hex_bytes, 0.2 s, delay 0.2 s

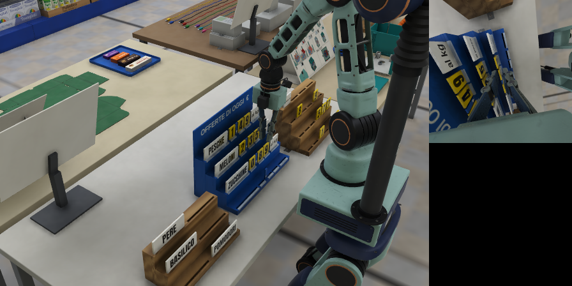R 182 883 1317, 0 100 1, 82 0 -57, 14. Base. Camera 1049, 0 57 82, 100 -1 0

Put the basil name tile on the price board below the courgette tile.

59183B7D2800800800DCB800800800
